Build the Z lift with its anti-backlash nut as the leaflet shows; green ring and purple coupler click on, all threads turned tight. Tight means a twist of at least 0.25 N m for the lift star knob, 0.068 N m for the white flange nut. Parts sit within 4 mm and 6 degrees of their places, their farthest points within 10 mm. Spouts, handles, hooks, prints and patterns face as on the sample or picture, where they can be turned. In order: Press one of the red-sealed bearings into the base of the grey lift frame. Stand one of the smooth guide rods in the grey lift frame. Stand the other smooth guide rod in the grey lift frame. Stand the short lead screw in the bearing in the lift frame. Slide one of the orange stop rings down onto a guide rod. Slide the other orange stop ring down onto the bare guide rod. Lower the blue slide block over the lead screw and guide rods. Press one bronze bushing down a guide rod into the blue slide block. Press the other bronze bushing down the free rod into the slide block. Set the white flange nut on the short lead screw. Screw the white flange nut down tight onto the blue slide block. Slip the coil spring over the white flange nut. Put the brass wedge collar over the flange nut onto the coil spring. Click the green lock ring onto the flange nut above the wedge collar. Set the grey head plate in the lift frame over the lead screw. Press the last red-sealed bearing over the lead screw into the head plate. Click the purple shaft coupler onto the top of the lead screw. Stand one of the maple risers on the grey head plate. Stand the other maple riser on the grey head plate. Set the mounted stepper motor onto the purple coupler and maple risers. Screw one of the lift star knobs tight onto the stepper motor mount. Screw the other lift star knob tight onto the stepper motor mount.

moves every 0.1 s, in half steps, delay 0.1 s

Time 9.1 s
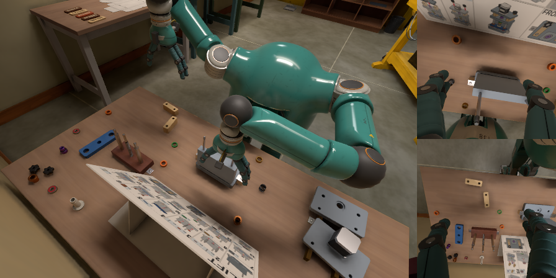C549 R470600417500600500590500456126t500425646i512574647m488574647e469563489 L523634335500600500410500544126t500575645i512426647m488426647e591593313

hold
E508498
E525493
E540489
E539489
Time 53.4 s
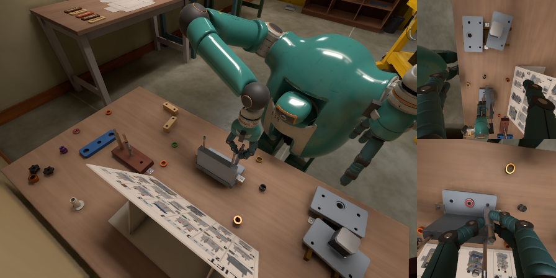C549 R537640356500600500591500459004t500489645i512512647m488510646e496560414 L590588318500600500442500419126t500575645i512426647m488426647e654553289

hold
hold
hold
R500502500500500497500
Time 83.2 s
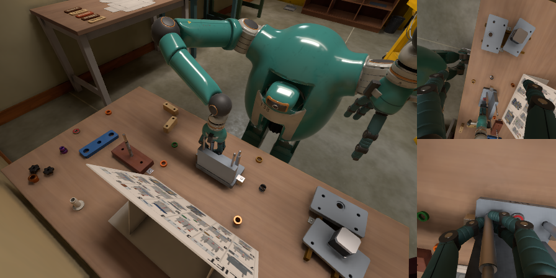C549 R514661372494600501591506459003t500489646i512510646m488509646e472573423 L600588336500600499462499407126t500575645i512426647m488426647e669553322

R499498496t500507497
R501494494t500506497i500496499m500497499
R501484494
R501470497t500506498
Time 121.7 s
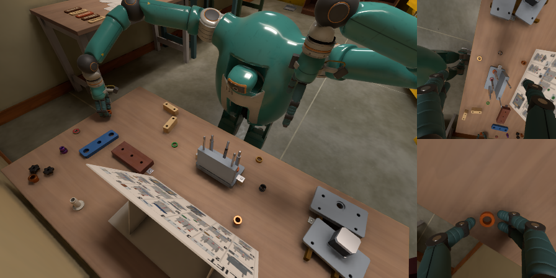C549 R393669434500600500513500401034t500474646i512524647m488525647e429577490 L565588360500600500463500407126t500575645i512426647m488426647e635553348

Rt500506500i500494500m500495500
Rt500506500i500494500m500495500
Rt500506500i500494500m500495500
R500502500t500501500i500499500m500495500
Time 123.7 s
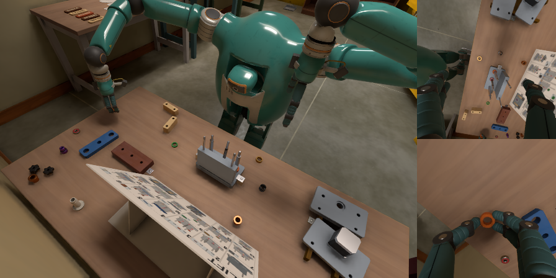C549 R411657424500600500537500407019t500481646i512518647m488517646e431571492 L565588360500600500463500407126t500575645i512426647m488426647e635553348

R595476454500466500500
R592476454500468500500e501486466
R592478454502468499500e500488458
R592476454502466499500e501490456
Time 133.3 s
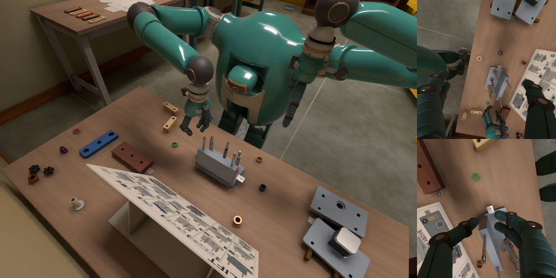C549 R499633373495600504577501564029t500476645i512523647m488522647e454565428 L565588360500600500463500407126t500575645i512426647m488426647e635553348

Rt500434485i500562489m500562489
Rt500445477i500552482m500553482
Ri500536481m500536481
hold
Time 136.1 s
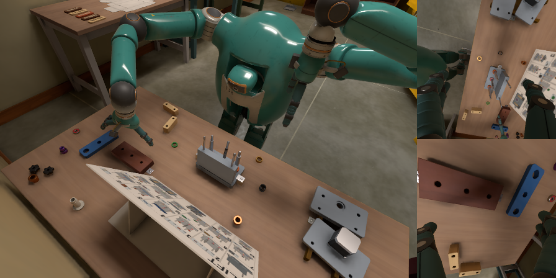C549 R431652380476595519404474510126t500408634i512591636m488591635e440579442 L565588360500600500463499407126t500575645i512426647m488426647e635553348

R436518505520438494500
R436520505520438491500
R434518507520438491500
R436518505522438492500
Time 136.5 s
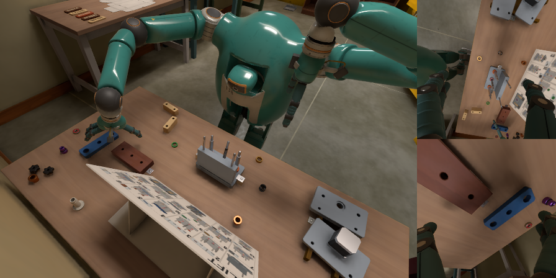C549 R417656382473594522409482463126t500408634i512591636m488591635e441582441 L565588360500600500463499407126t500575645i512426647m488426647e635553348

R436520505522440492500
R443518505522446492500
R452514504517454493500
R472508502509472496500
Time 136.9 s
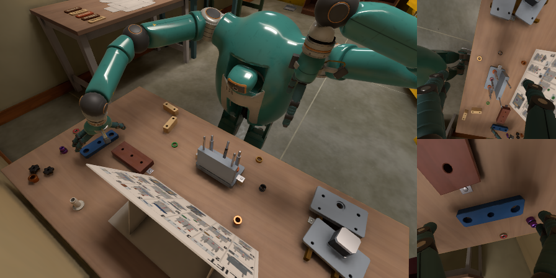C549 R403660383469592525432497426126t500408634i512591636m488591635e443587438 L565588360500600500463500407126t500575645i512426647m488426647e635553348

hold
hold
hold
hold
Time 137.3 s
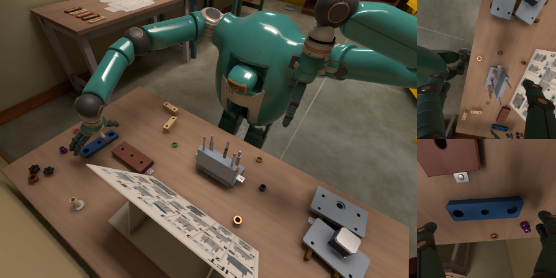C549 R401661384468591525439500421126t500408634i512591636m488591635e443587438 L565588360500600500463499407126t500575645i512426647m488426647e635553348

hold
R499520503500496500500
R501540504500494500500
R499546503500494500500
R500538500
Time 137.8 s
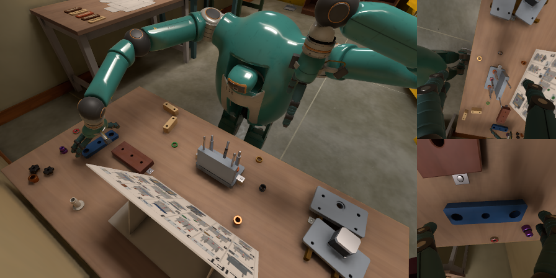C549 R401665384467591524440500420126t500408634i512591636m488591635e443589438 L565588360500600500463500407126t500575645i512426647m488426647e635553348

R500522500
hold
R500500500
hold
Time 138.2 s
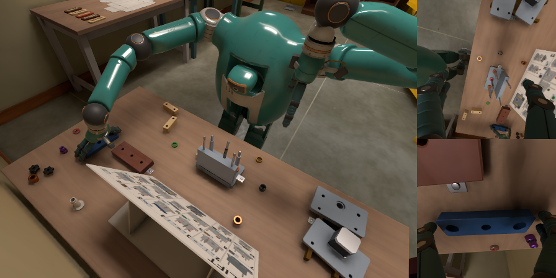C549 R401671384467591524442500419126t500408634i512591636m488591635e443592437 L565588360500600500463499407126t500575645i512426647m488426647e635553348

hold
R500504500
R500508500
R500512500
R499510498
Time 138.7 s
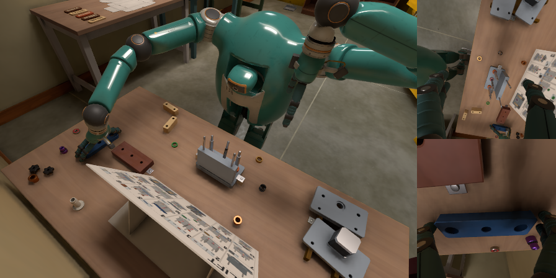C549 R401672384467591523442500419126t500408634i512591635m488591635e444593437 L565588360500600500463500407126t500575645i512426647m488426647e635553348

R500500500
hold
hold
hold
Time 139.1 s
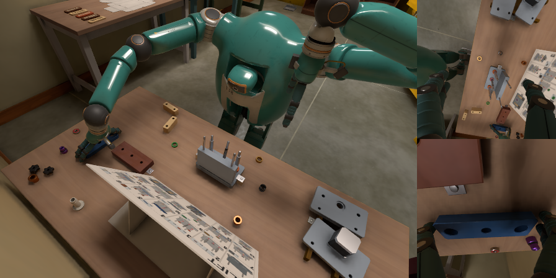C549 R401672384467591523442499419126t500408634i512592635m488591635e443593438 L565588360500600500463500407126t500575645i512426647m488426647e635553348

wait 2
R500498500i500499500
R502494499t500506504i500494504m500496503
Rt500507505
R500498500m500496503
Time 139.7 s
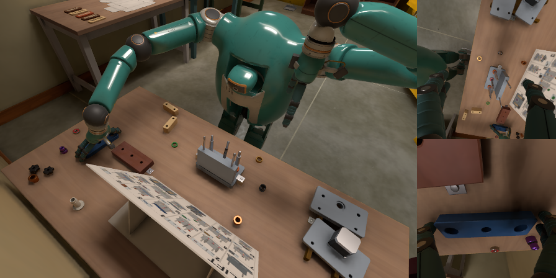C549 R401671384467591523442500419126t500410636i512589637m488589637e443592437 L565588360500600500463500407126t500575645i512426647m488426647e635553348

Rt500505503i500496503m500496503
Rt500505503i500496503m500496503
Rt500501500i500495503m500496503
Rt500499499i500497502m500495503
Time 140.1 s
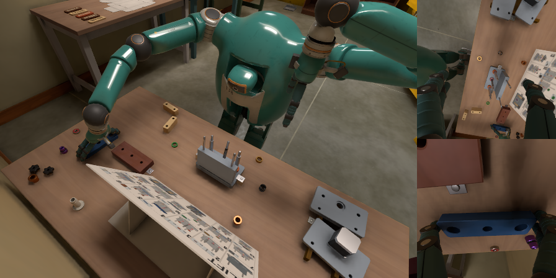C549 R401671384467591523442499419126t500415639i512586639m488585640e443592437 L565588360500600500463499407126t500575645i512426647m488426647e635553348

Rt500510505i500490505m500492504
Rt500525510i500481508m500483507
Rt500537511i500472509m500475508
Rm500473508
Rt500535509i500472509m500472509
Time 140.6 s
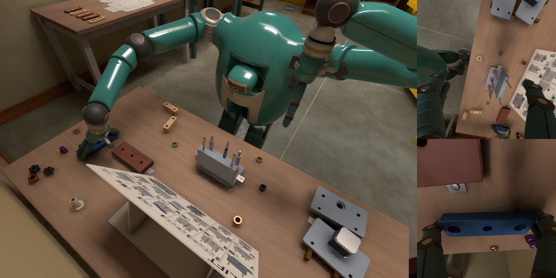C549 R401671384467591523442499419126t500419642i512584641m488584641e443592437 L565588360500600500463500407126t500575645i512426647m488426647e635553348

Rt500534509m500471509
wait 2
R501486502502498499500
R506468501502494499500
R525448497499486496500
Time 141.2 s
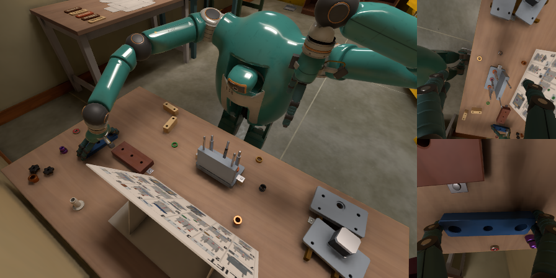C549 R401669384467591524443501418126t500420642i512584641m488584641e442590439 L565589360500600500463500407126t500575645i512426647m488426647e635553348

R550438495498478494500
R572440492498474494500
R585450490500472493500
R591454488500470493500
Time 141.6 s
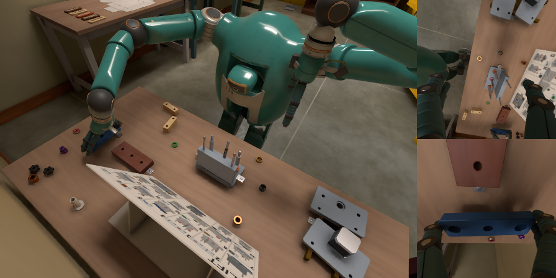C549 R411658383467593518455501411126t500420642i512584641m488584641e439582444 L565588360500600500463499407126t500575645i512426647m488426647e635553348

R593454487500470493500
R591454488500470493500
R592454490501470494500
R592454490499470496500
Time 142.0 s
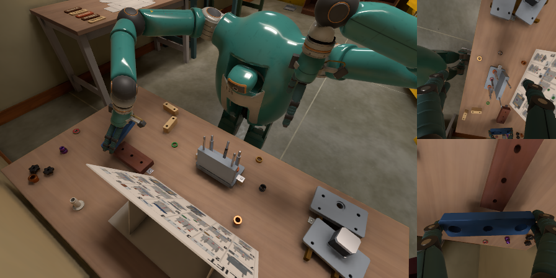C549 R431647380469594509477502403126t500420642i512584641m488584641e439574446 L565588360500600500463500407126t500575645i512426647m488426647e635553348

R593456487499468496500
R591454488499470496500
R591454488499470498500
R593454487499468498500
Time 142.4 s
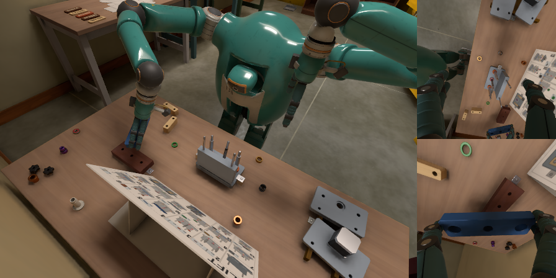C549 R452637377470595502501502400126t500420642i512584641m488584641e441568444 L565588360500600500463500407126t500575645i512426647m488426647e635553348

R591456488499470498500e525468476
R591456488497470499500
R590454486497470499500t500533508m500470509
R591454488498470501500
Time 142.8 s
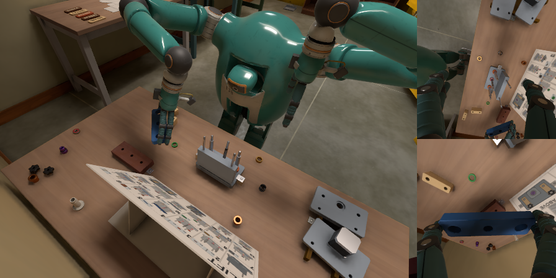C549 R475626373471595491527500404126t500420642i512584641m488584641e448560437 L565588360500600500463500407126t500575645i512426647m488426647e635553348

R593454487498468501500
R593458487498468501500
R593460487497470502500
R596466487496470505500
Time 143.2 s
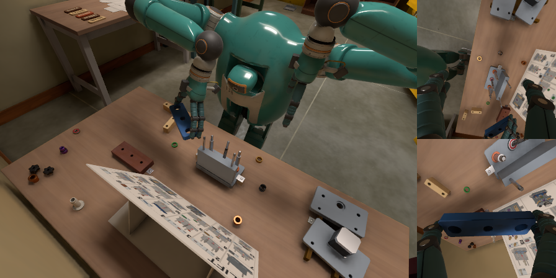C549 R496616370473595483549499413126t500420642i512584641m488584641e457555429 L565588360500600500463500407126t500575645i512426647m488426647e635553348

R597478486498470504500
R599498485498470504500e561488458
R595520486496470505500e559498459
R572550489495470506500e544518465
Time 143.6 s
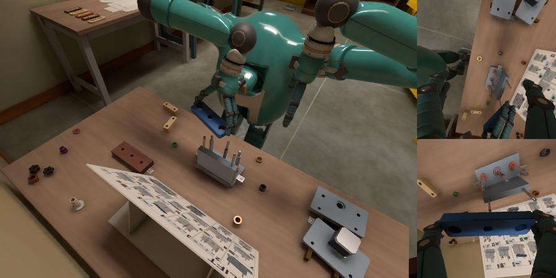C549 R518613367475593475568499427126t500420642i512584641m488584641e471552420 L565588360500600500463500407126t500575645i512426647m488426647e635553348

R549574493496472505500e527532469
R525572497498476504500e512532479
R509558499498482504500m500469510e501530487
R502528499
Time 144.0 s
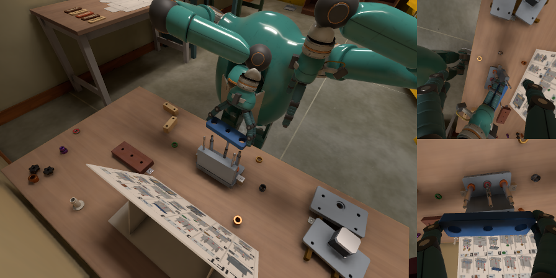C549 R527627366476592468581501442126t500420642i512584641m488584641e474559415 L565589360500600500463500407126t500575645i512426647m488426647e635553348

R498512501500498500500
hold
R500498500
hold
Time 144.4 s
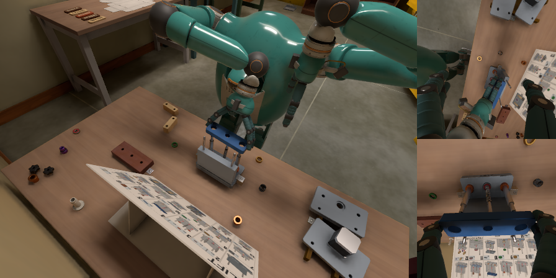C549 R527629366477591467583501444126t500420642i512584641m488584641e474560415 L565588360500600500463499407126t500575645i512426647m488426647e635553348

hold
R506514501499496498500
R510530500499492498500
R506538501499492498500
R500536500
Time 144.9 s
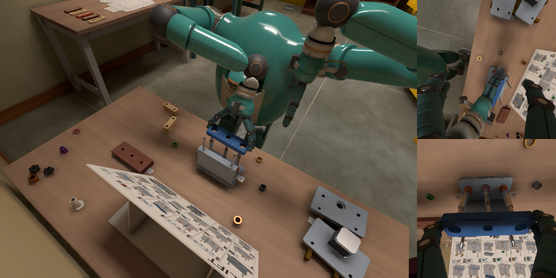C549 R529633366478591466584500446126t500420642i512584641m488584641e474561414 L565588360500600500463500407126t500575645i512426647m488426647e635553348

R494536499500500500500
R494534499
R497520499
hold
